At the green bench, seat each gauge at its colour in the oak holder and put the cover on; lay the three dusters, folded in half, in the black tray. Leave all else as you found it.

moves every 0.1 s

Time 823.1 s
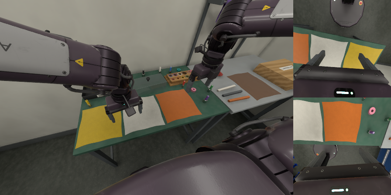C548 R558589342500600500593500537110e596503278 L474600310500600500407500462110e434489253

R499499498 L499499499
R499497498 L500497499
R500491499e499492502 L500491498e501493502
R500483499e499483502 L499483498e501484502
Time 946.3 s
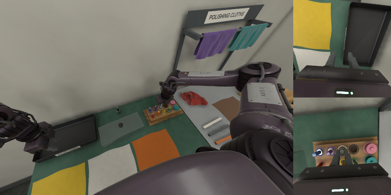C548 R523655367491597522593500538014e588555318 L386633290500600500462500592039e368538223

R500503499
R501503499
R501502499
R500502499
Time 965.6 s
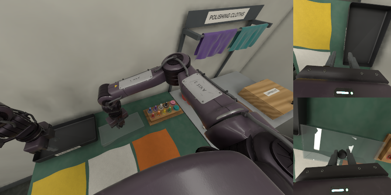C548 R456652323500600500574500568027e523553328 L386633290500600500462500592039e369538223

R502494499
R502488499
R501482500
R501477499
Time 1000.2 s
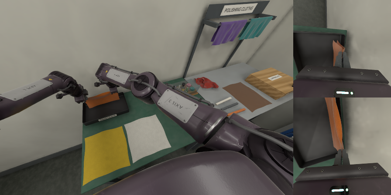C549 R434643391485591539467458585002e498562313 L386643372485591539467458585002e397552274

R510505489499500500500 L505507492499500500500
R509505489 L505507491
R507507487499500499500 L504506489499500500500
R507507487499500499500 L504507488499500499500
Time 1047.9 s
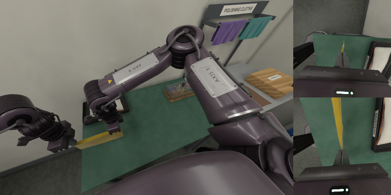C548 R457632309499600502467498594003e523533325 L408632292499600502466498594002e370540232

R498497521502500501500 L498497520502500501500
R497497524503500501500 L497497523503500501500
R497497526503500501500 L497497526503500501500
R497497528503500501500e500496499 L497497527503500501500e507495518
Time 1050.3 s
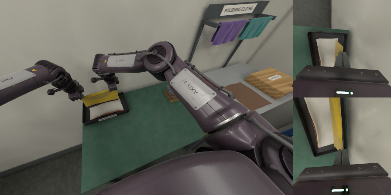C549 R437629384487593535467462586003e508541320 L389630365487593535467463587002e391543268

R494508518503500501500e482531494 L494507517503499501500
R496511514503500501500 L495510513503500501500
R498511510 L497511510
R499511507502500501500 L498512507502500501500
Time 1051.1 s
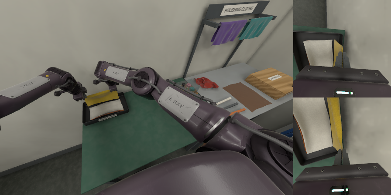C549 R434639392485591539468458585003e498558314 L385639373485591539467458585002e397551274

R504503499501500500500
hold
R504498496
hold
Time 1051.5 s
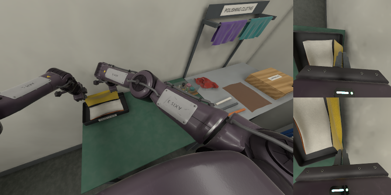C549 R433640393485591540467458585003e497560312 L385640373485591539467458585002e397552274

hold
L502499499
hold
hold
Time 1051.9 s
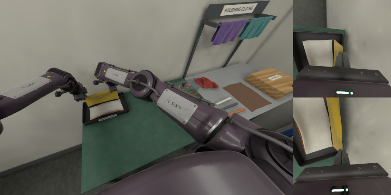C549 R433640393485591540467458585003e497560313 L385640373485591539467458585002e397552274

hold
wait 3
R505499496
R506502495 L502502496
R506505494 L503505495
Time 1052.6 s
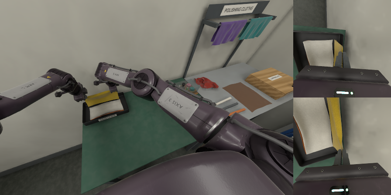C549 R434641392485591540467458585003e498559313 L386641373485591539467458585002e397552274

R507506492499500500500 L504506493
R507507490 L504506491
R508507488499500500500 L505507490499500500500
R508507488 L505508489
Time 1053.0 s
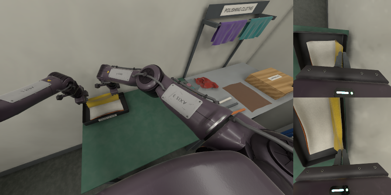C549 R435644388485591538467459585003e502558317 L387644370485591538467459585002e395553273

R507507489499500500500 L505508489499500499500
R506507488499500499500e499505500 L505508489499500499500e501502501
R506508488499500499500e501504500 L504507489499500500500
R507508489498500500500 L505507490499500500500
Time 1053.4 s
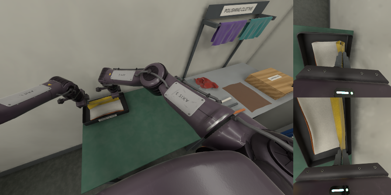C549 R437648384486592537467461586003e505557319 L389648365486592537467461586002e393553271

R507508490 L505509489498500500500
R506507490499500500500 L505508490
R506509489499500499500 L505508490499500499500
R506508489498500499500 L504508490498500499500
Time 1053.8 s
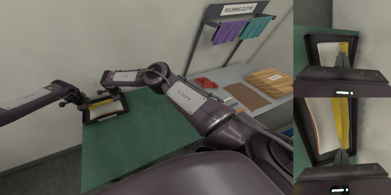C549 R439652380487593535466463587003e508557321 L390652361487593535466463587002e391554269

R505508490 L504508490
R506509490499500499500 L505508490499500500500
R506509490499500499500 L505508490499500500500
R506508490498500500500 L505509490498500499500
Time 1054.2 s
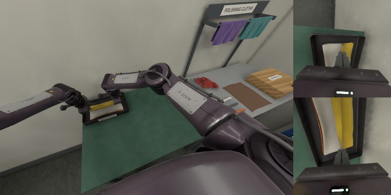C549 R440656376488594533466465587003e509559321 L392656357488594533466465587002e390556268

R506508490 L504509490
R505509491499500499500 L504508491499500500500
R505509491499500499500 L505508490499500500500
R505508490499500500500 L505508490
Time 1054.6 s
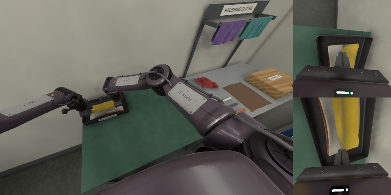C549 R442661372488594531466467588003e510560322 L393661353489594531466467588002e389558267

R505508490499500500500 L504508491499500500500e503503503
R505508491499500500500 L504508491
R505508492499500500500 L504507493499500500500
R505506493 L503507492
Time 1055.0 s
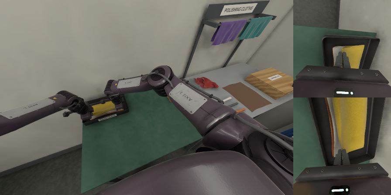C549 R443665369488595530466468588003e512562323 L394665350489595529466468589002e389558267

R504505494 L503505493
R503504495499500499500 L503504494
R503503495 L503503495499500500500
R503503496500500500500 L502502496
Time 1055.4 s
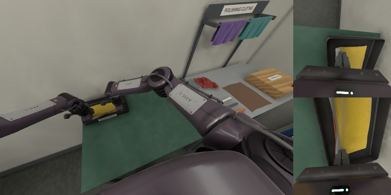C549 R444667367489595529465469589003e512563323 L395667348489595529466469589002e388559266

hold
hold
R502499498 L501499499
hold
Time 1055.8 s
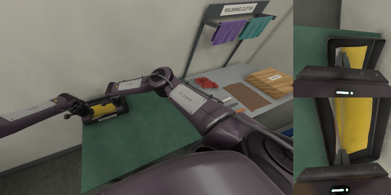C549 R444667367489595529465469589003e512563323 L395667348489595529466469589002e388560266

hold
hold
hold
R502498499
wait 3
R502499499500500500511 L501499499500500500512
hold
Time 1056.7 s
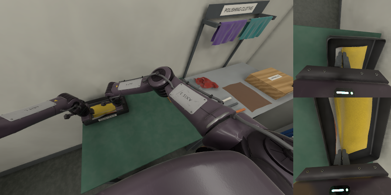C549 R444667367489595529465469589003e512563323 L395667348489595529466469589002e388560266

hold
hold
R502499499
hold
R502498499 L502498499
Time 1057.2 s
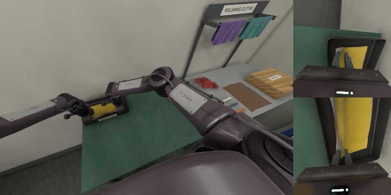C549 R444667367489595529465469589014e512563323 L395667348489595528466469589014e388560266

R502496498 L502495498
R502493497 L502492497
R502490496 L502490497
R503488496 L502488496
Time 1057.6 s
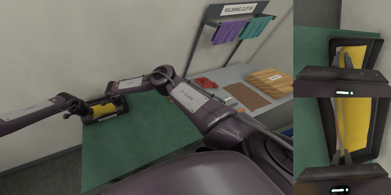C549 R444664366489595529465469589014e514561324 L396665347489595529466469589014e387558265

R503487496e500491501 L502487496
R503486495 L503486495
R503484495 L503483495
R504484494 L503483494
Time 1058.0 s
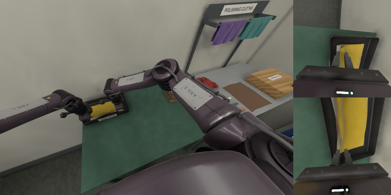C549 R445658364489595529465469589014e516556325 L396658345489595529466469589014e385555263

R504484494 L503485494
R503488496 L503489496
L501494498
hold
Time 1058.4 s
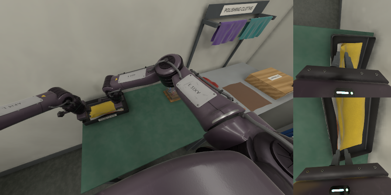C548 R446654363489595529466469589014e518553326 L397654344489595529466469589014e383552261

L501499500
hold
hold
hold
L502499498
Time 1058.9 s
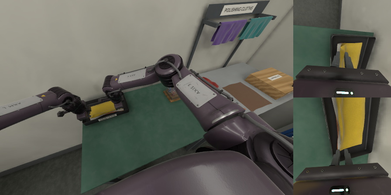C549 R446654363489595529465469589014e518553326 L397654344489595528466469589014e383552261

hold
hold
hold
Re499507500
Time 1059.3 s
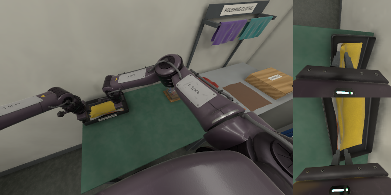C549 R446654363489595529465469589014e518553326 L397654344489595528466469589014e383552261

Re504516501 Le504499505
Re508525502
R502499499e506526500
Re506525499
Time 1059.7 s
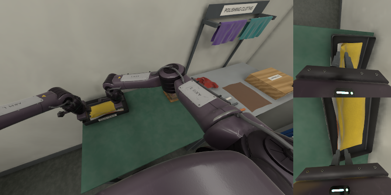C549 R445654363489595529465469589014e521562327 L397654344489595529466469589014e383552261

Re505524498
Re504527496
Re502527494
Re501526493
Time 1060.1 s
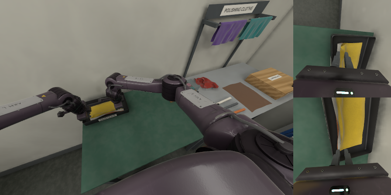C549 R445654363489595529465469589014e524573326 L397654344489595529466469589014e383551261

Re501523493
Re500524491
Re499523490
Re498522489
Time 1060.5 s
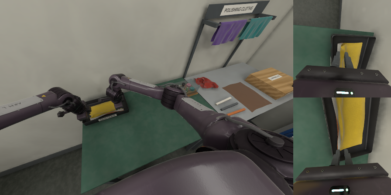C549 R446654363489595529465469589014e525583322 L397654344489595528466469589014e383552261

Re497521488
Re496521487
Re496520487
Re496519486
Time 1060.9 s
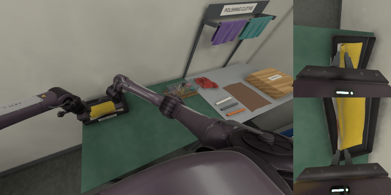C549 R446654363489595528465469589014e524593316 L397654344489595528466469589014e383551261

Re496518485
Re496518484
Re496517484
Re497516484
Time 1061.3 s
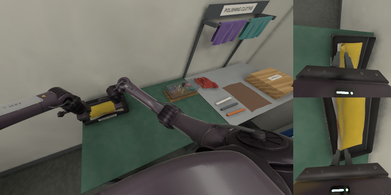C549 R446654363489595528465470589014e523602309 L397654344489595528466469589014e383552262

Re498514485
Re499513486
R501499499500500500486e499510488 L501499499500500500486
R497499499e495502495 L501499501
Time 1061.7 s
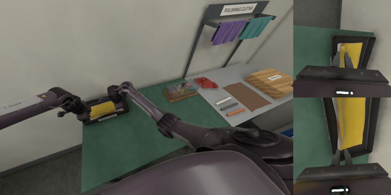C548 R445654363489595528465470589014e522608302 L397654344489595528466470589014e383552262

R492500500499500500500 L500500502499500499500
R490501501499500499500 L499501502498500499500
R489501501498500499500 L499501503498500499500
R489501500498500500500 L500502503498500499500
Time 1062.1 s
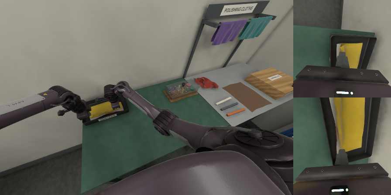C549 R440655364491596525465473590000e518605303 L396655345491596526465473590000e385552263

R489502499498500500500 L499502502498500500500
R489503499498500499500 L499503502497500500500
R488504500497500499500 L499504503497500499500
R487506500497500499500 L499506503497500499500
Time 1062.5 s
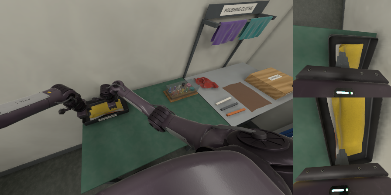C548 R434657364492597521465477591000e512600305 L395657347492597522465477591000e388554266

R487507499497500499500 L499507502497500499500
R490507498 L500507502497500499500
R494506498498500500500 L501507501498500499500
R497506498498500500500 L502507499
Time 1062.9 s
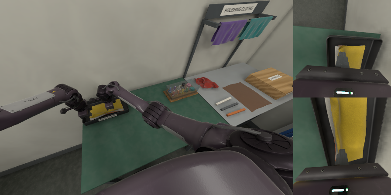C549 R430661364493598518465481592000e506593306 L395661348494598518465481592000e391556269

R499506498499500500500 L502507499499500500500
R501507497 L501507498
R501507497500500500500 L502507497499500500500
R501506497499500500500 L501506497
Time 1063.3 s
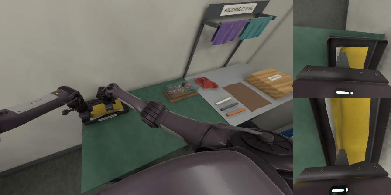C549 R429665363494598517464482592000e504591306 L395664348494598516465483592000e392559270

R502505498 L501506497
R502505497 L502505497500500500500
R503505496 L502505497
R503504496 L503504497
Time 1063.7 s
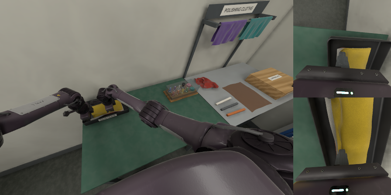C549 R429667363494598516465483592000e503590305 L395667347494599516464483592000e393560271

R504504497 L502504497
R504504496 L502503497
R504505496 L502503497
hold
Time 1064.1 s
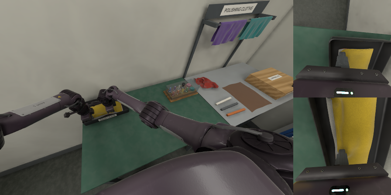C549 R429669362494599516464483592000e503591305 L395669346494599516464483592000e393561270

R502499498
hold
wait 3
R503498498
hold
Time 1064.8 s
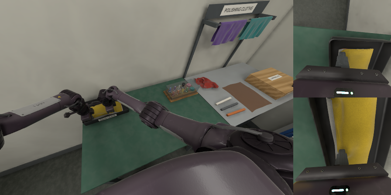C549 R429669362494598516464483592000e503591305 L395669346494599516464483592000e393561270

hold
hold
R503495498 L501496498
R503492497 L501493498
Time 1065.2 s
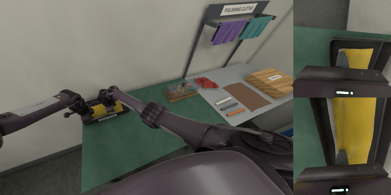C549 R429668362494598516464483592000e504592305 L396668346494599516465483592000e392561270

R503490497 L501490498
R503489497 L502488498
R503487497 L502488498
R504486497500500500510 L501487498500500500510
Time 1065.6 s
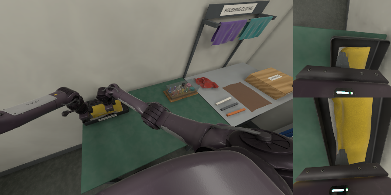C549 R430663361494598516464483592000e505593305 L396664345494598516465483592000e391559269

R506484497500500500507 L502484497500500500507
R508482494500500500512 L502482494500500500512e497488498
R511480491 L503480490
R514478489500500500512 L504478488500500500512
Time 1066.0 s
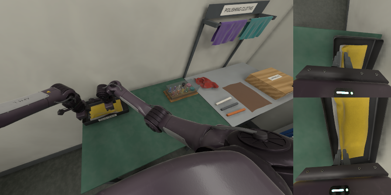C549 R432656359494598517464482592005e508598304 L396657343494598516465483592011e388553266

R517478488 L504477487
R517480489 L504479486
R511488493e497498499 L503487491
Re496486512
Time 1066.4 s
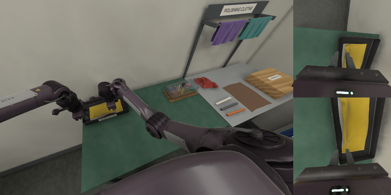C548 R438648356493598517464482592022e509603300 L397648339494598517464482592022e383548262

R501499500e497481518
Re499480518 L501500500
Re500480517
Re501480517
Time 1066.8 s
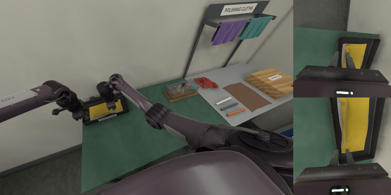C549 R438649356494598517464482592022e509596306 L397649338494599516464483592022e384548261

Re501480516
Re502480515
Re502480514
Re501481513
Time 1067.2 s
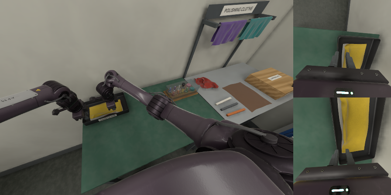C549 R438649356494598517464482592022e510588312 L397649338494599516464483592022e384548261

Re500482511
Re500482509
Re499481508
Re499481508
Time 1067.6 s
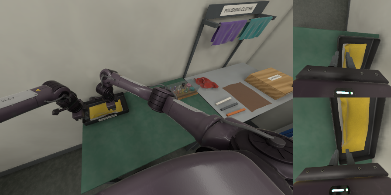C548 R438649356494598517464482592022e511581317 L397649338494598516464483592022e384548261

Re498481507
Re496482505
Re496482504
Re496480504
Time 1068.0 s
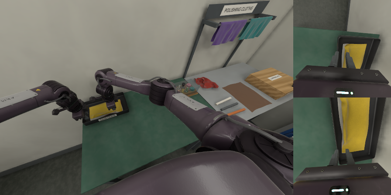C549 R438649356494598516464482592022e512573320 L397649338494599516465483592022e384548261

Re495479503
Re494479502
Re493482500
Re493482499
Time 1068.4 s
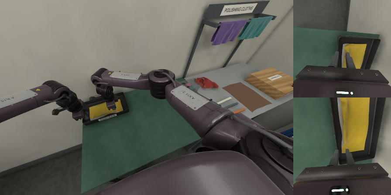C549 R438649356494598516465483592022e511564322 L397649338494598516464483592022e384549261

Re494480498
Re493480497
R505495496500500500514e497483500 L502496496500500500514
R514487490e512485508 L503488488
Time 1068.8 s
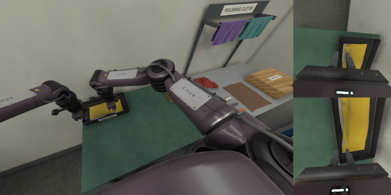C549 R439647354494598516464483592022e510555322 L397648337494599516465483592022e384548261

R523481484500500500534e526484513 L504480480500500500534
R529478481 L505477473
R532479479500500500540 L506478470500500500533
R531480479500500500536 L505480470
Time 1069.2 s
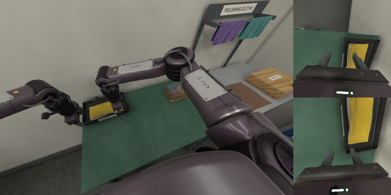C548 R451638346494598517465482592061e524548328 L399638326494598517465482592075e377543251

R530482480499500500535e528487506 L504482471499500500518e491490480
R528484482e523482503 L503485473
R526487484500500499514e520482501 L503487476500500500508
R522488486e516482499 L503488479
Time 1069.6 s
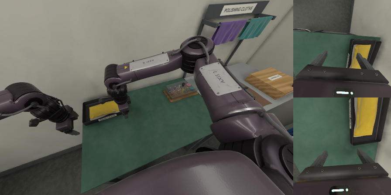C548 R463632339494598517465482592096e536540330 L400632315494598517464482592096e373540241

R520490487499500500507e514483498 L503489481499500500508
R519491488499500500500 L503490483
R519491490500500500505 L503491484500500501504
R517492491e513489498 L503492485
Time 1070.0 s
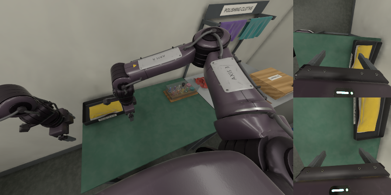C548 R470628334493598517465482592108e543535329 L400628307494598517465482592108e371539235

R516494492e509485496 L502493486
R514495492 L502495487
R511496494 L502497490
R506498497 L501498495
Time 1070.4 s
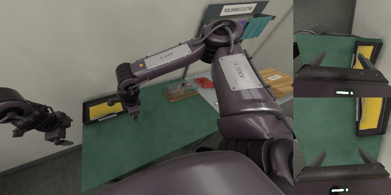C548 R475626332494598517465482592108e548530328 L400626303494598517465482592108e369539230

hold
hold
hold
hold
hold
